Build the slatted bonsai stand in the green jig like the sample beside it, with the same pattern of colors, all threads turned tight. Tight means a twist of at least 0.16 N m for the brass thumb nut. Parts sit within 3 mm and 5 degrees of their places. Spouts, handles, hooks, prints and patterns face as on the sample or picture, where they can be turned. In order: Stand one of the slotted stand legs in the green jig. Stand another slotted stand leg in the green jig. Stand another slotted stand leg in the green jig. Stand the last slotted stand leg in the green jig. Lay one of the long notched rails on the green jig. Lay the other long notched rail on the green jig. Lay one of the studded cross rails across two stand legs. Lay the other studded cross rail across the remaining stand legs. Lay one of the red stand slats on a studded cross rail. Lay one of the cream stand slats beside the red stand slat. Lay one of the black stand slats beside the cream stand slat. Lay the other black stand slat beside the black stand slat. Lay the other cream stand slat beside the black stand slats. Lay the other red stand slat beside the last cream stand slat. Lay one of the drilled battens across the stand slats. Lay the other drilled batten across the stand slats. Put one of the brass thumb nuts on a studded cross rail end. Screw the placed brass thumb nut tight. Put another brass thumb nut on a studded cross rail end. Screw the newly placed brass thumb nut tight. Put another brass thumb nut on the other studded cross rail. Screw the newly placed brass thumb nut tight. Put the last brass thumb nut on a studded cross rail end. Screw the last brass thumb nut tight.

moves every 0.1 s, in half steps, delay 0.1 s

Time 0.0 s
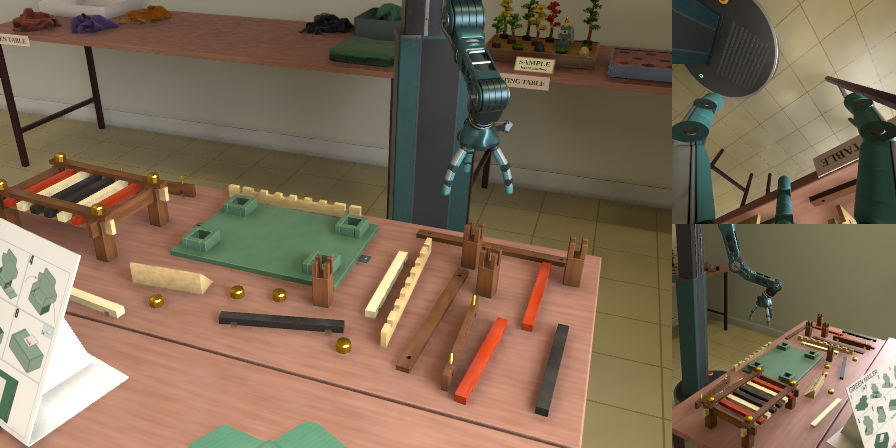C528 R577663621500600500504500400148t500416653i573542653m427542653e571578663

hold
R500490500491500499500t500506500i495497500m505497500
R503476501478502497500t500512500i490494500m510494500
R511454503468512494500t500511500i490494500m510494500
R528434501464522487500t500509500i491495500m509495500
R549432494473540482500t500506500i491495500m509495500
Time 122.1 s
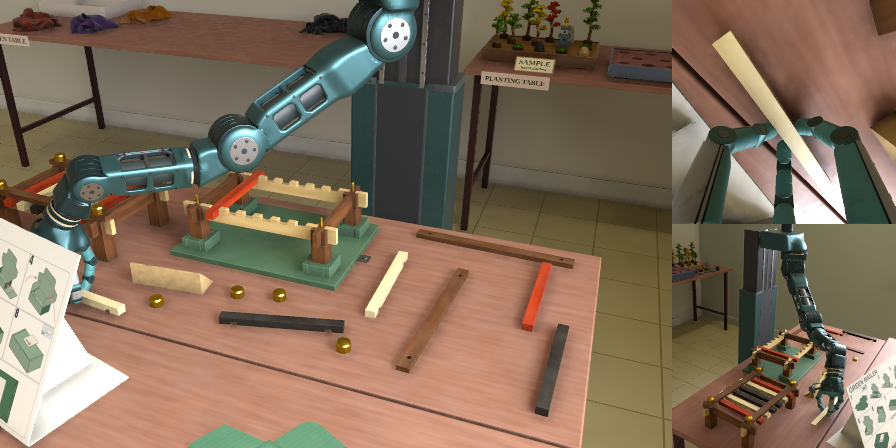C528 R373670517500600500600500502020t500483650i520511653m486508650e450608545

R500462500e503466501
R500454500e503466501
R500456500e503466501
R500462500e503466501
R500466500e502466499
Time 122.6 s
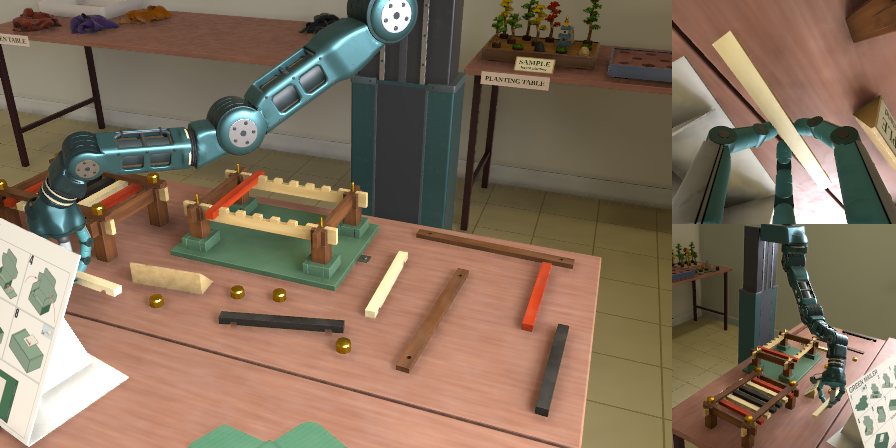C528 R373659517500600500600500502020t500483650i520511653m486508650e451598545

R500468500e502466499
R500466500e502466499
R500466500e503466501
R500464500e503466501
R502468499e503466501
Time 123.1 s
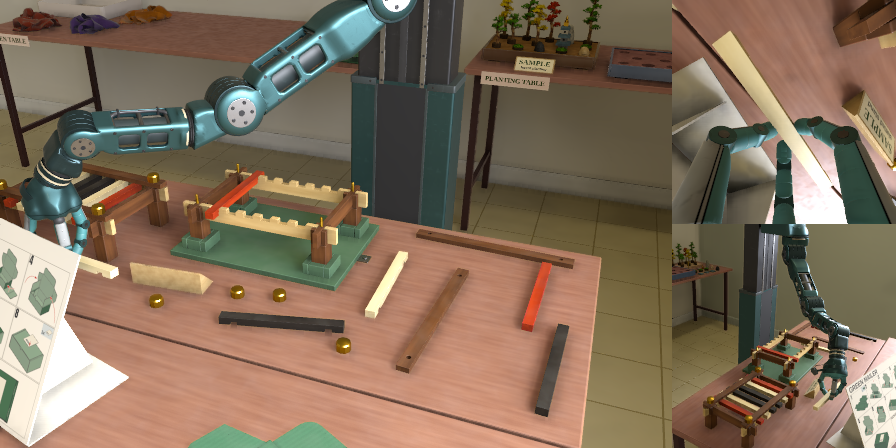C528 R373651517500600500600500502020t500483650i520511653m486508650e450591545

R502468499e502464499
R500466500e502464499
R500462500e500466500
R500464500e503466501
R500466500e503464501
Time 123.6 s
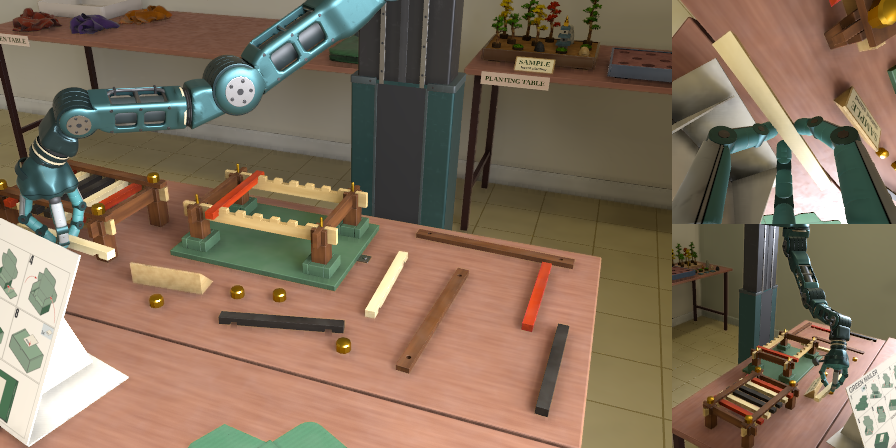C528 R373641516500600500600500502020t500483650i520511653m486508650e451581545

R500464500e500464500
R500466500e500466500
R500466500e503466501
R500466500e503466501
R500464500e503466501
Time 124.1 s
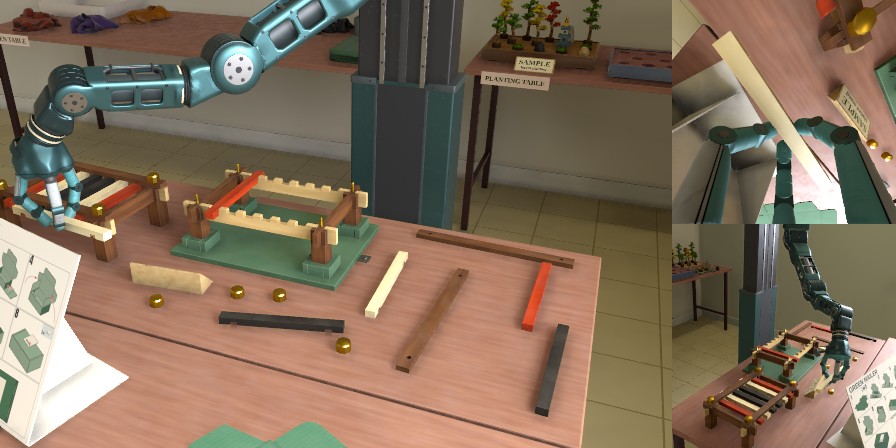C528 R373632517500600500600500502020t500483650i520511653m486508650e451572545

R500466500e502466499
R500466500e502466499
R500468500e502466499
R500466500e503466501
R500466500e503466501
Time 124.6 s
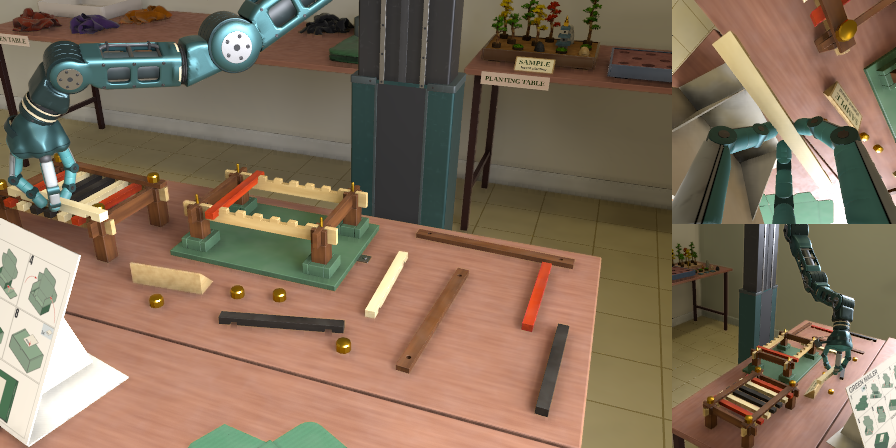C528 R373623517500600500600500502020t500483650i520511653m486508650e450563545

R500466500e503466501
R500466500e502466499
R500466500e502466499
R502470499e502466499
R502476499e502464499
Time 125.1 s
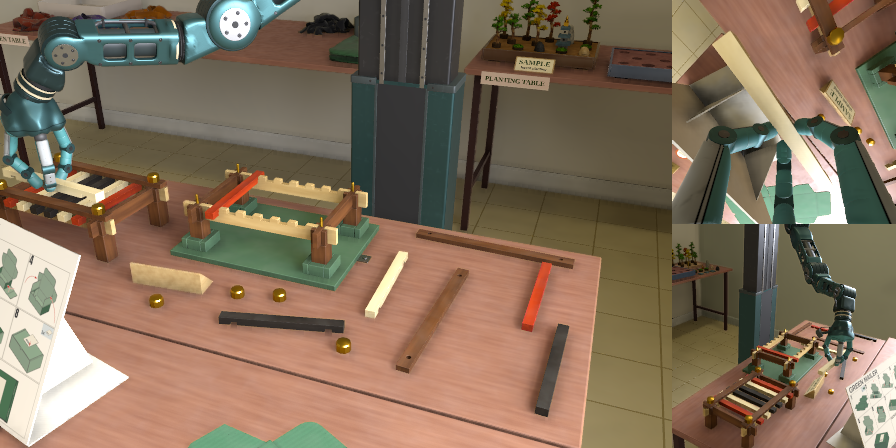C528 R373613517500600500600500502020t500483650i520511653m486508650e450552545

R500486500e500474500
Re501486502
hold
hold
hold
R522498516500510500500
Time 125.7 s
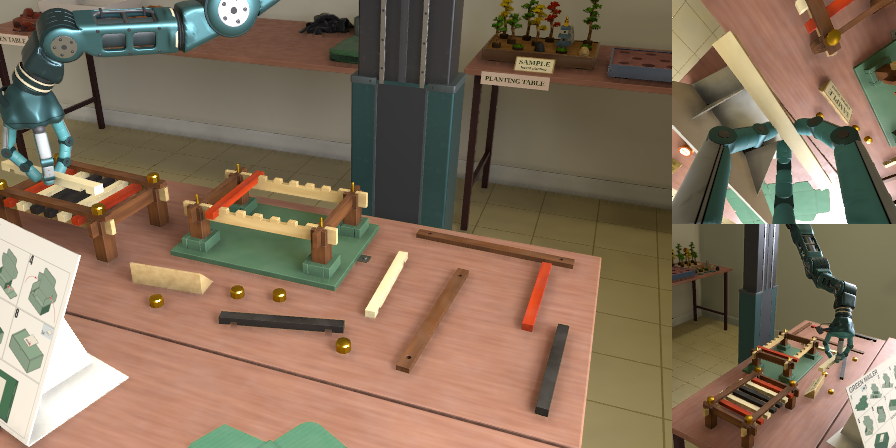C528 R373611517500600500600500502020t500483650i520511653m486508650e450548545

R547498535500522500500
R571500554500532500500
R586498568500538500500
R597500577500544500500
R601500580502548499500
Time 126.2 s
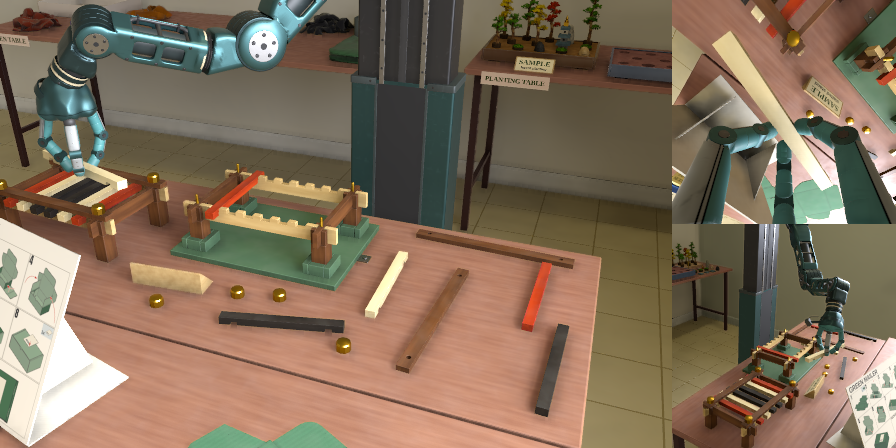C528 R389611529499600499597501477020t500483650i520511653m487508650e468570553

R603502582501550497500
R603502582501552497500
R603500582501554497500
R603500582501556497500
R603502580500556500500t500503499
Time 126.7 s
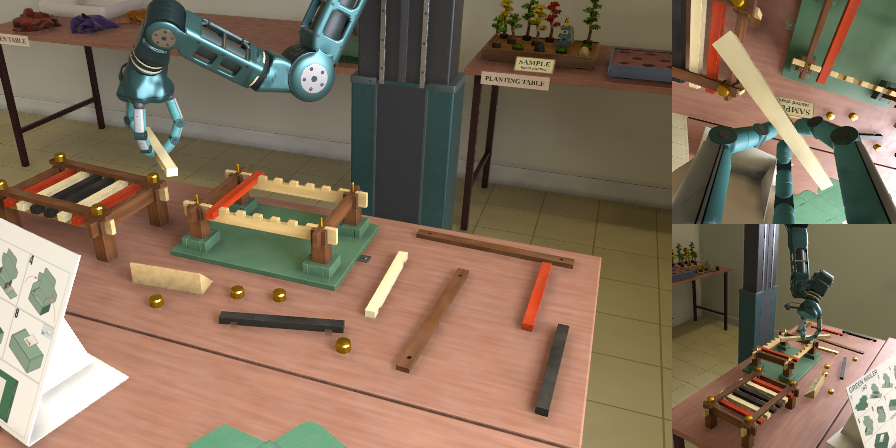C528 R417611551499600499575501434020t500483650i520511653m487508650e487583563

R600506578501556502500
R595522576501558502500
R589542571500558500500
R575566559499550498500
R558588546500540494500
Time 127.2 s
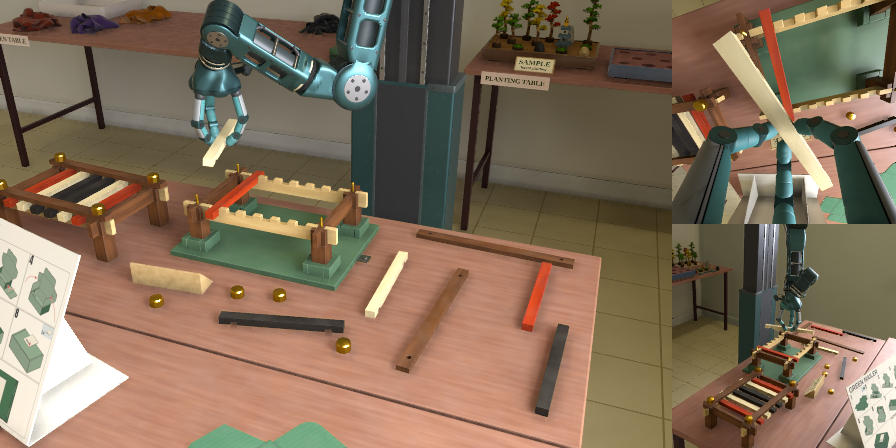C528 R442618571496600499532500405020t500483650i520511653m487508650e509589573

R537596530502526493500
R520590516501514496500
R509572508501506497500
R504550501500502500500
R502528499
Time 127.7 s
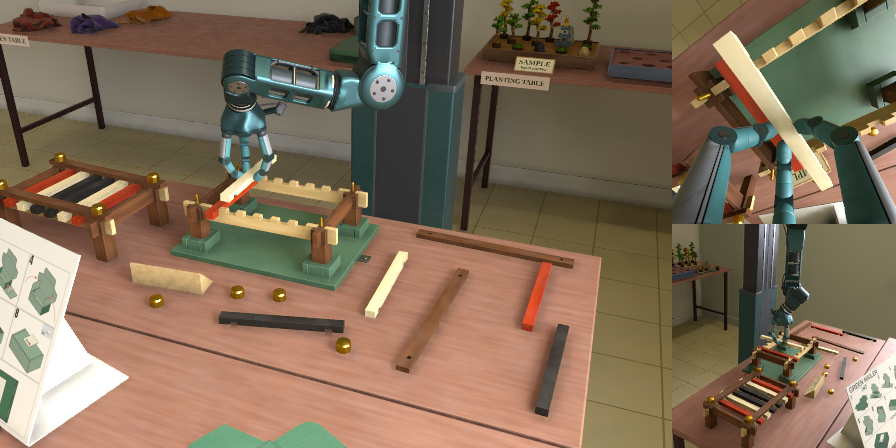C528 R449639577500600500515500401020t500483650i520511653m487508650e515590575

hold
hold
hold
hold
R500504500499502498500
R498508501499504498500
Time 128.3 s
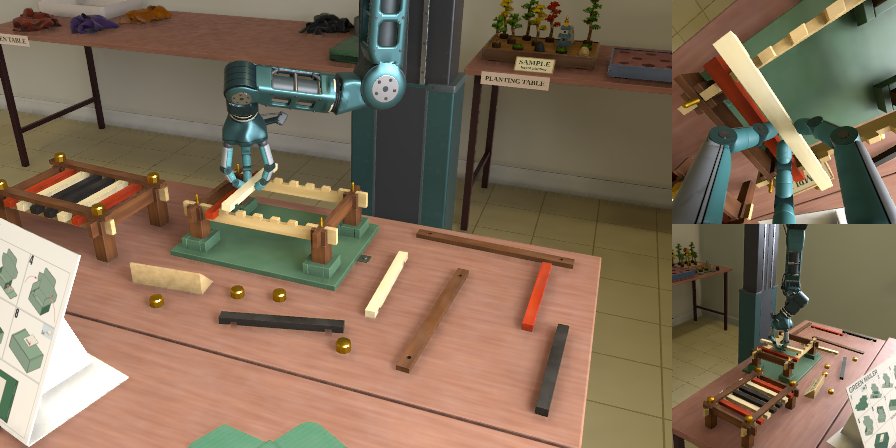C528 R449643577500600500515500401020t500483650i520511653m487508650e516590575

R498508501499506498500
R500508500
R500506500
R500506500
R500506500
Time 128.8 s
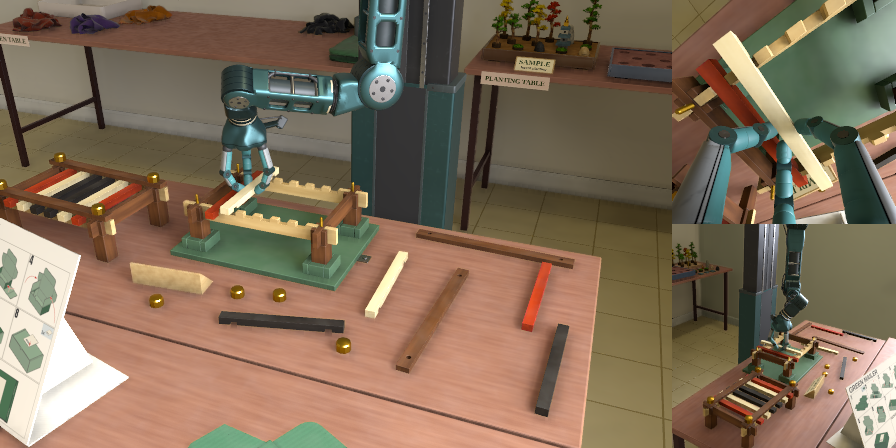C528 R449645577501600499512499401020t500483650i520511653m487508650e515590575

R500508500
R500510500
R500510500
R500508500
R500508500
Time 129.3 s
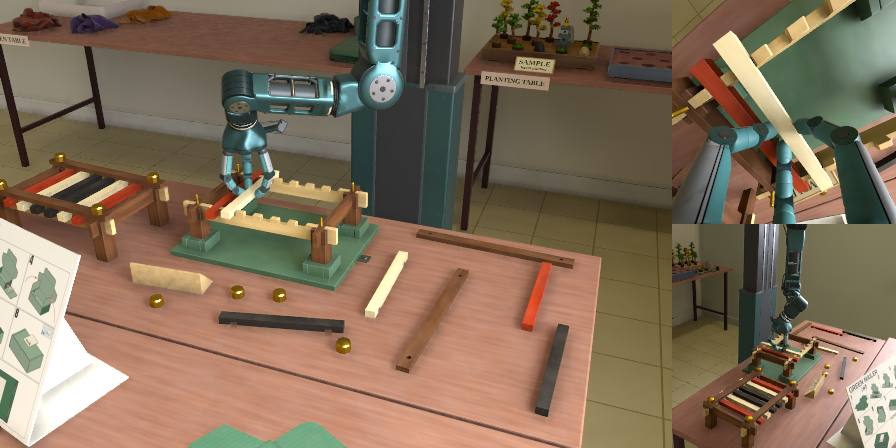C528 R449647577501600499512499401020t500483650i520511653m487508650e515590575

R500508500
R500504500
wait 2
Rm506496497
R502498499t500499500i491495496m502499499
R504496499t500494501i499499498m495503501
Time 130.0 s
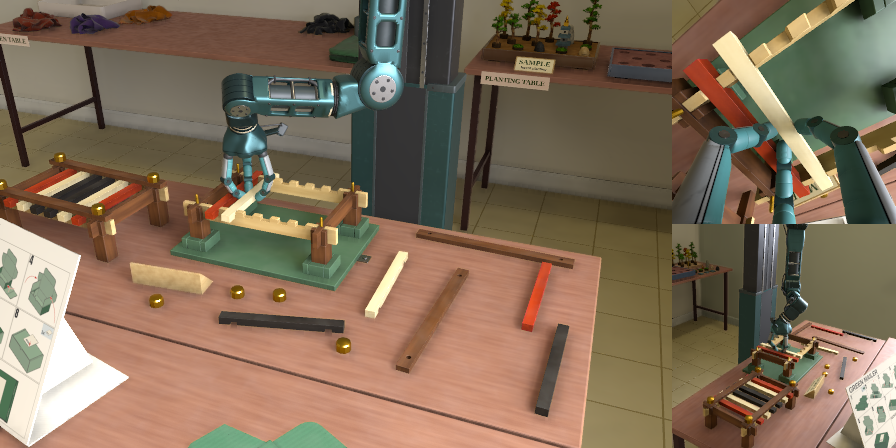C528 R449649577501600499512499401020t500483650i520511653m487508650e515590575

Rt500491502i503502499m490505502
R504498499t500491502i504502500m490506502
Rm492505502
Rt500498501m497502501
hold
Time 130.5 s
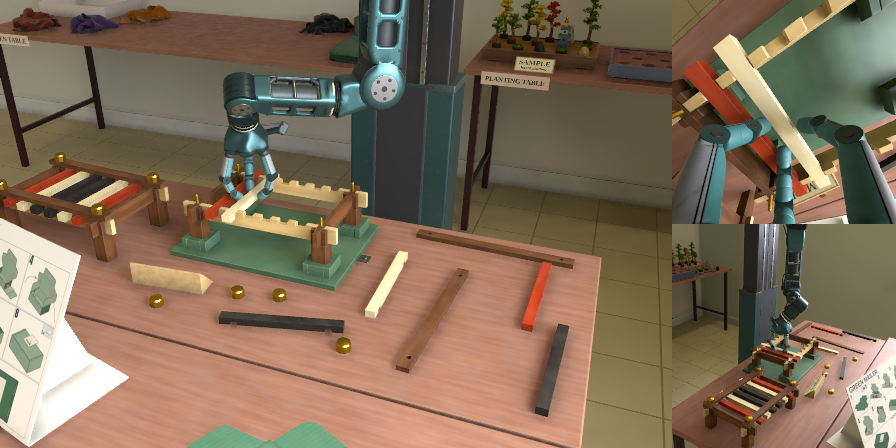C528 R450648577501600499512499401038t500472652i523514652m477514652e516590575

R497496499t500501500
R501474496500498500500
R505452484502490499500
R518458446502464499500
R532476405500436500500
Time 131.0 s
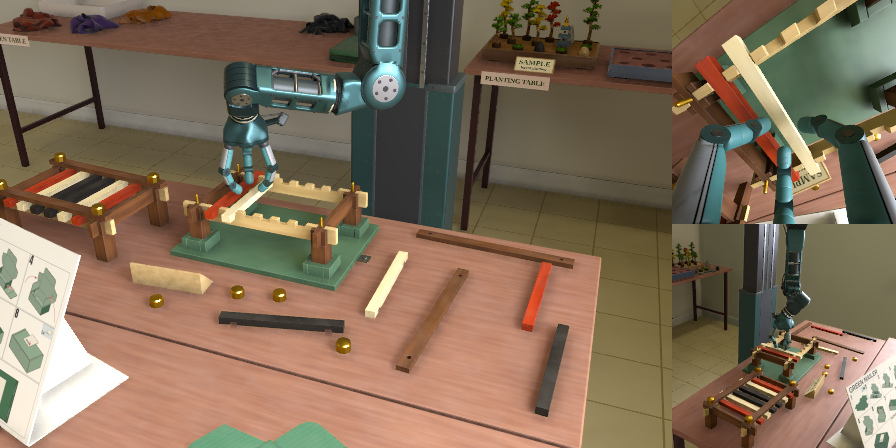C528 R452641572501600500524500403038t500473652i524514652m476514653e517590576

R542492387500424500500m501500500
R548498385499420498500
R552500385497420499500
R559502387497420499500
R566502389497420499500
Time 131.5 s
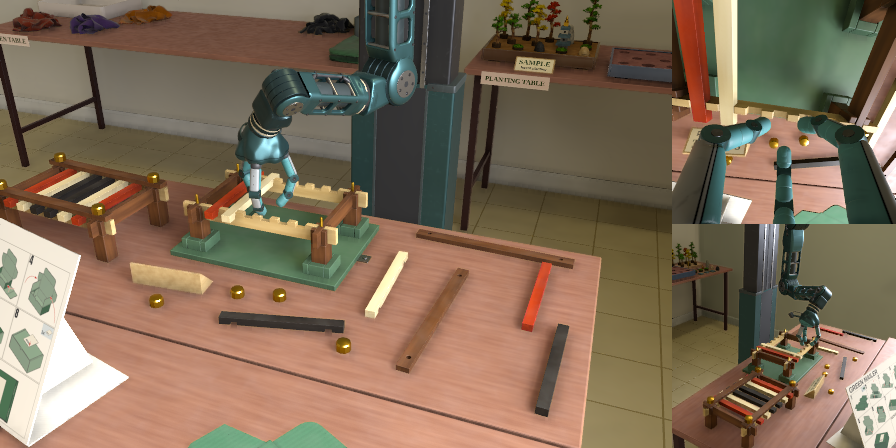C528 R463640544501600501578500438037t500473652i524514652m477513652e521589580

R571502390497420499500
R578502392497422499500
R582500392497424499500
R586500397497426499500
R592502402497428499500
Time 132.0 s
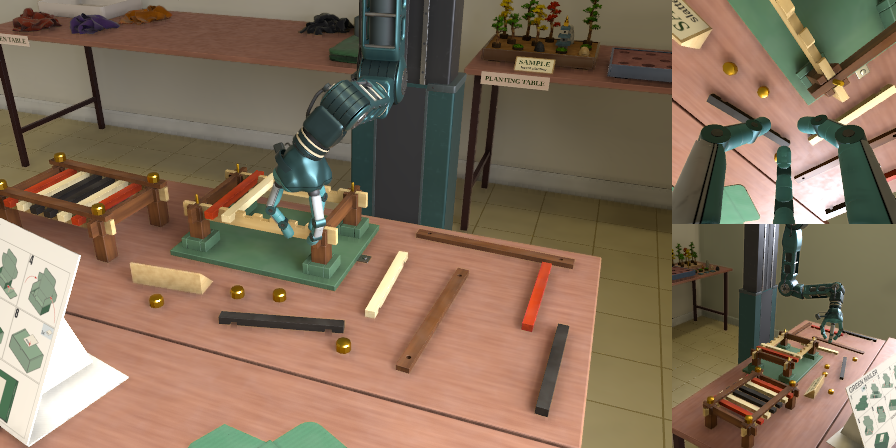C528 R484640515499600502600500506037t500473652i524514652m477513652e518589580

R597502406497432497500
R601500411499436496500
R607500416499438498500
R610502419499440498500
R612502425499444496500
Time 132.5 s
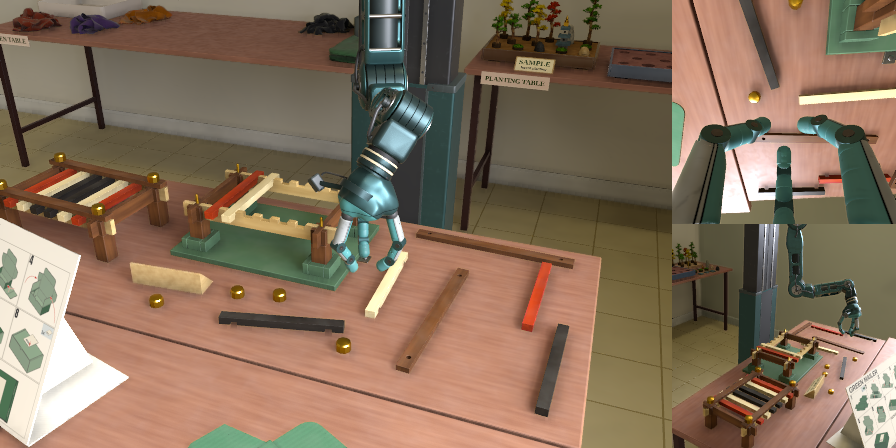C528 R514640490499600502575500566037t500473652i524514652m477513652e519589565

R614500430497446497500
R618500437497446499500
R623500444499448498500
R626500449499450498500
R626500454499452498500
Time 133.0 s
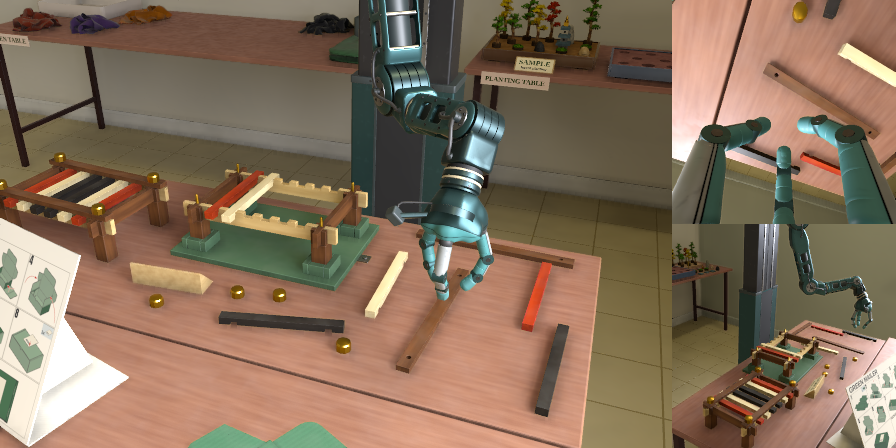C528 R543640475499600501539499592037t500473652i524514652m477513652e525586553

R626500462499454496500
R625502471499456496500
R613504479499462498500
R596506485499468498500
R571510491499476498500
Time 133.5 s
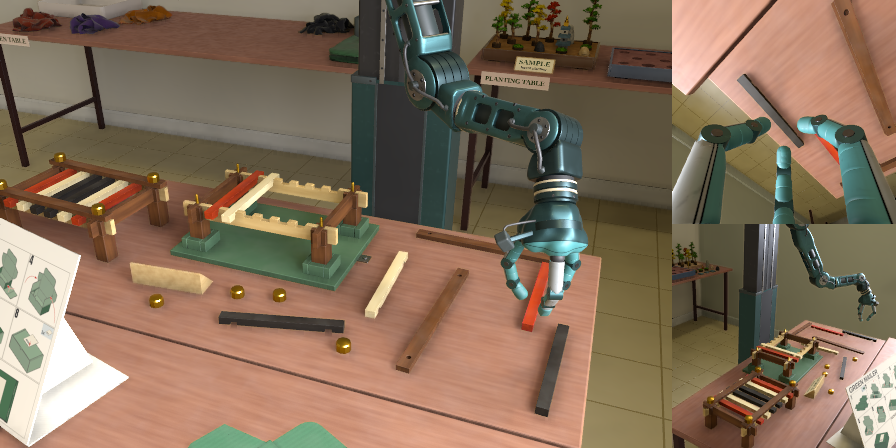C528 R576641467499600501500499600037t500473652i524514652m477513652e539579540

R547510495499484498500
R525506498
hold
hold
hold
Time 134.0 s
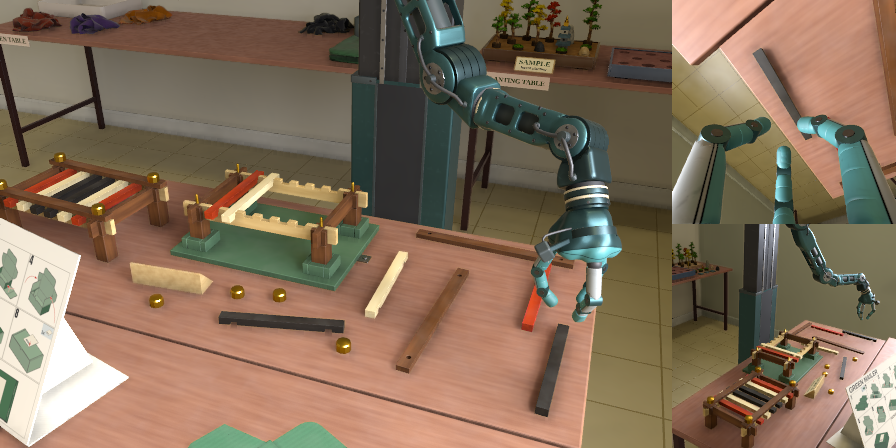C528 R585642466500600500490499599037t500473652i524514652m477513652e545575536

R497502499
R499510498e498510501
R500526500e498526501
R500540500e500540500
R500550500e500544500
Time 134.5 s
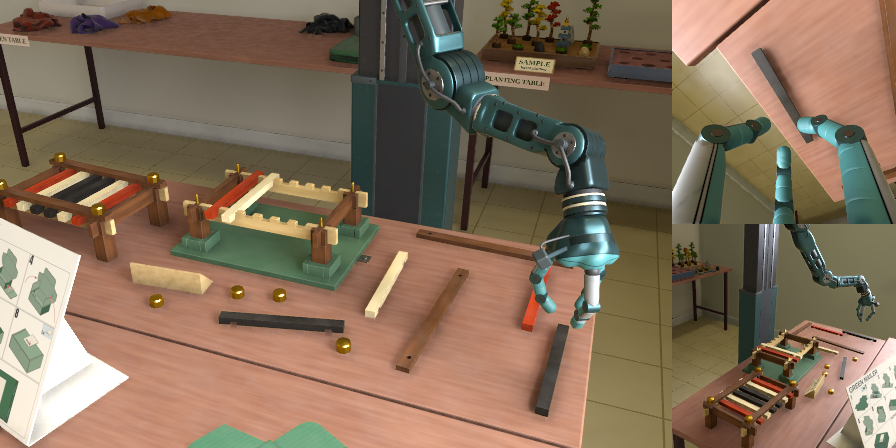C528 R584648466500600500490500599037t500473652i524514652m477513652e545580536

R500554500e500544500
R500548500e500544500
R500538500e499544503
R500524500e497542503
hold
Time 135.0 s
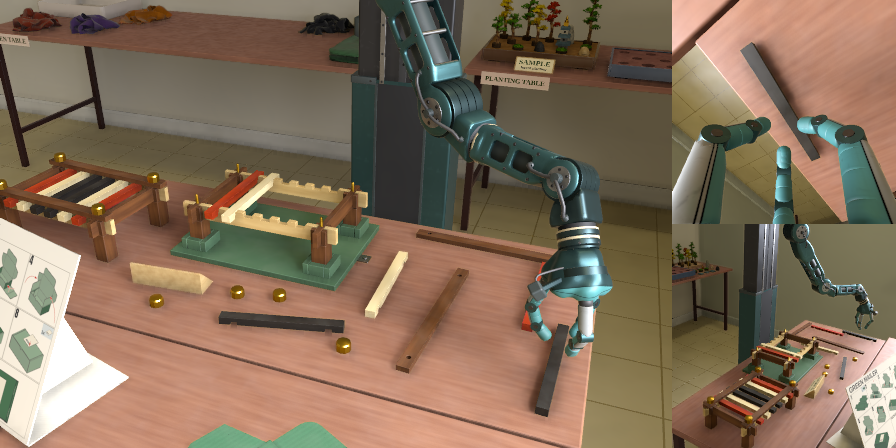C528 R584659466500600500490500599037t500473652i524514652m477513652e545589536

R500502500
hold
hold
hold
R498518501t500497500i502501500m497502500
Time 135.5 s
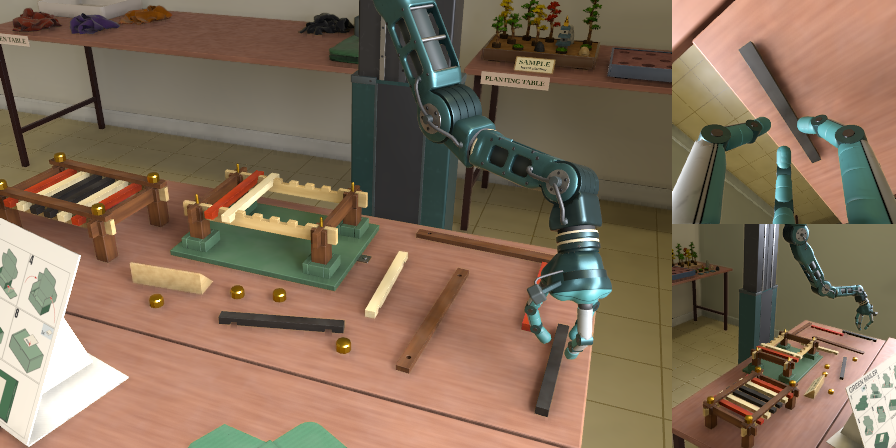C528 R584660466500600500490500599037t500473652i524514652m477513652e545592536

R498536501
R498546501m498501500
R500546500
R500538500
R500526500
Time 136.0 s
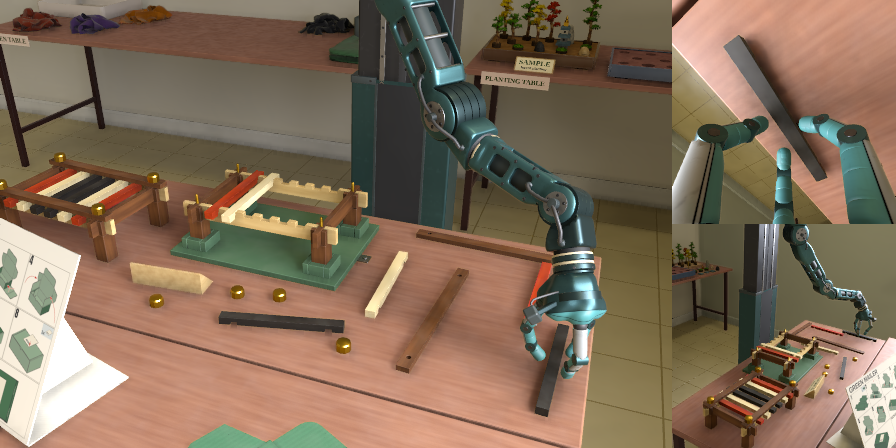C528 R584670466500600501490499599043t500470652i525515652m474515652e547590534

hold
R500502500
R500500500
hold
Rt500503500i498499500m502499500
Rt500508500i493496500m507496500
Rt500510500i492495500m508495500
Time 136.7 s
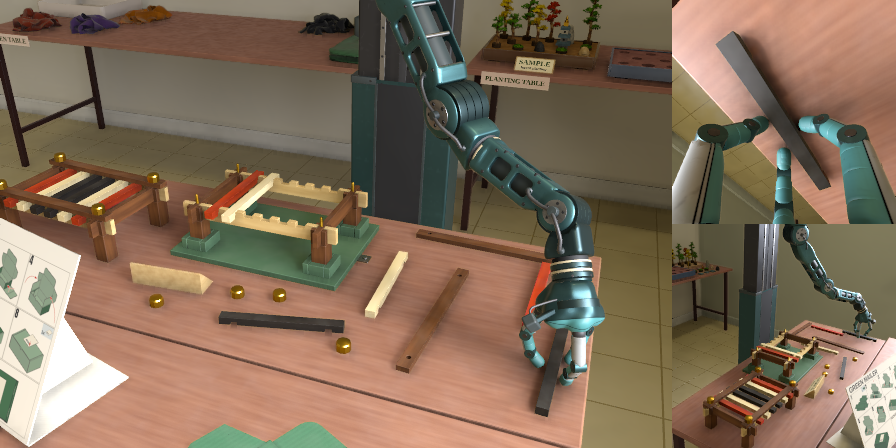C528 R584672466500600500490500599042t500471652i525515652m475515652e547589533

Rt500504499i495497498m505497498
Rt500507497i490494496m510494496
Rt500509496i487492494m512493494
hold
hold
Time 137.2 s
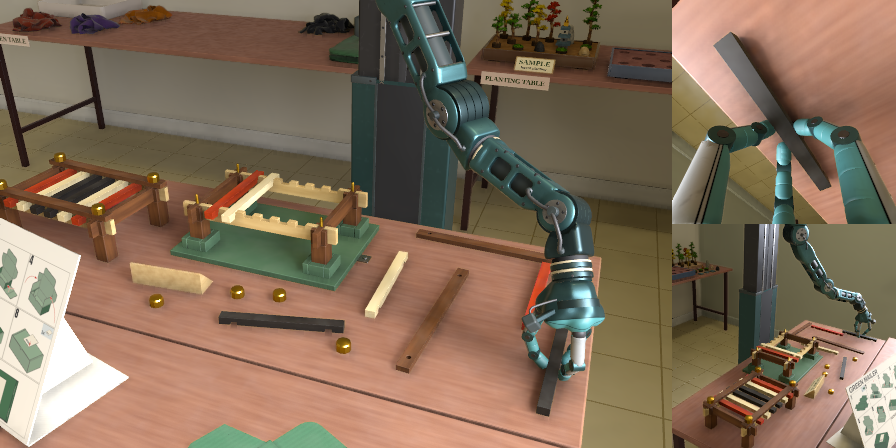C528 R584672466500600500490500599023t500481651i519511652m485509651e547589533

hold
hold
R500492500e499492503
R500478500e499478503
R500462500e499468503
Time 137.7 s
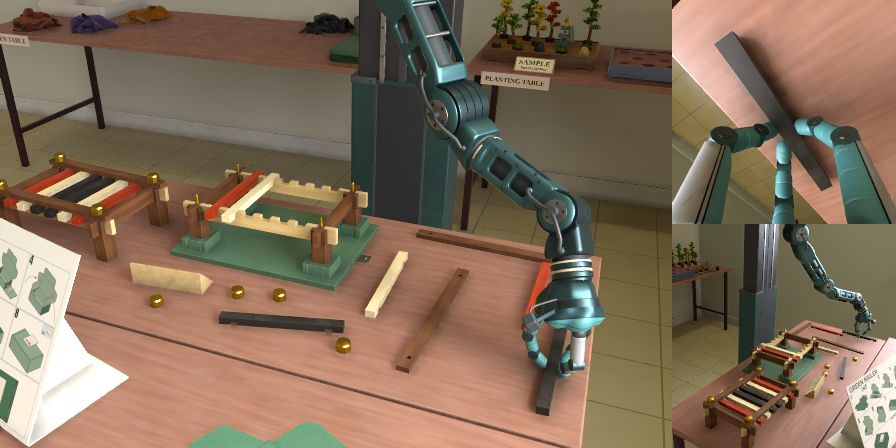C528 R584671466500600500490500599020t500484650i520511653m487508650e547589533

R500450500e496466506
R500454500e496466506
R499462503e499466503
R498466501e500462500
R500462500e500462500
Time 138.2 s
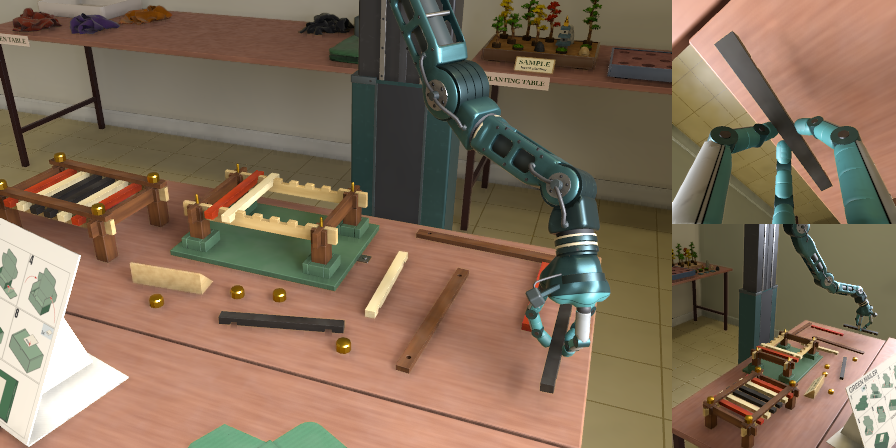C528 R584659466500600500490500599020t500484650i520511653m487508650e546578534

R500462500e500462500
R500464500e500460500
R500464500e500460500
R500462500e500462500
R500468500e502460499
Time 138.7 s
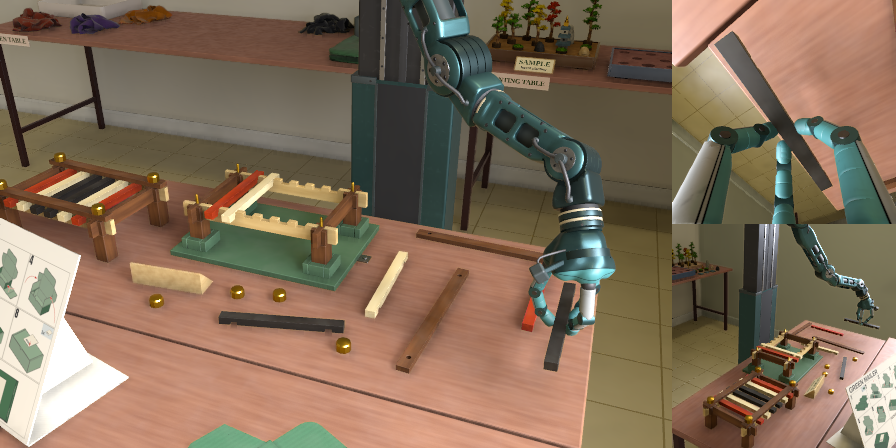C528 R584650466500600500490500599020t500484650i520511653m487508650e547570534

R500482500e503464495
Re503480497
hold
hold
hold
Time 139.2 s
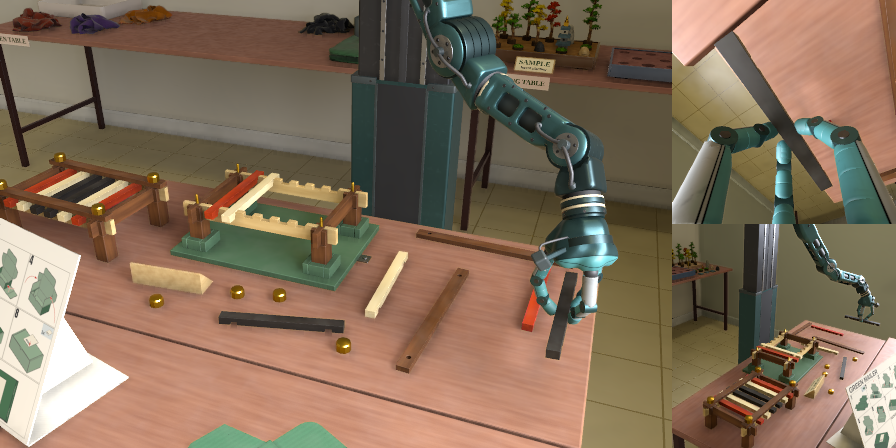C528 R584646466500600500490500599020t500484650i520511653m487508650e547563533

R496496501
R478484503500506500500
R453472505500516500500
R418472513500528500500
R391478520500536500500
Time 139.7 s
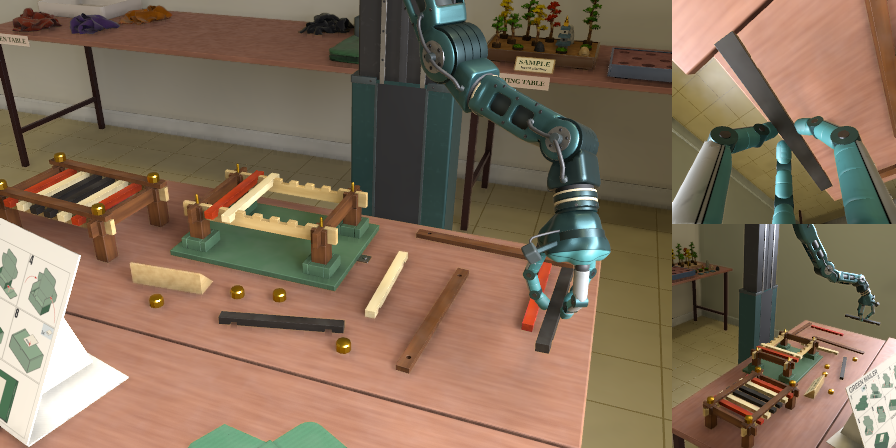C528 R579643466500600500495500600020t500484650i520511653m487508650e543567537

R376488527500542500500
R374494534500546500500
R377498541500546500500
R381500546501546502500
R384502551501548502500
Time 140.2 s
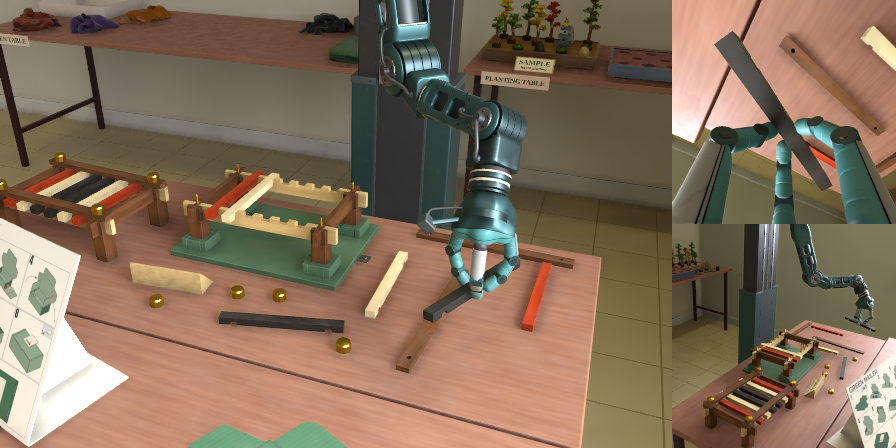C528 R547639474501600500534500594020t500484650i520511653m487508650e527576552

R386500557501550502500
R389500565501552502500
R393500570501554502500
R398502572501556502500
R401502575501556502500
